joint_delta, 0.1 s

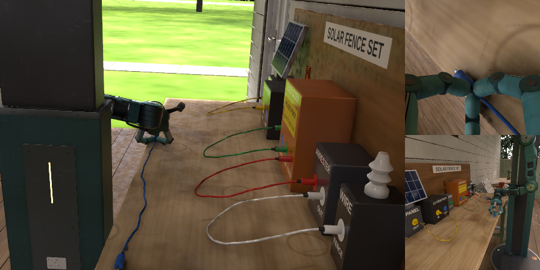R joints 98 -16 99 77 -97 81, 250 -188 10, 62 1 -79, -79 -2 -62, 7, tips 0 -12 134, 9 5 136, -12 7 136. Torso joints 758. Base. Camera -1057 -337 469, 95 0 -32, 2 -100 5

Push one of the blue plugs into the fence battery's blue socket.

R501494537505492530493t500503499i494497496m506497496 B500500500
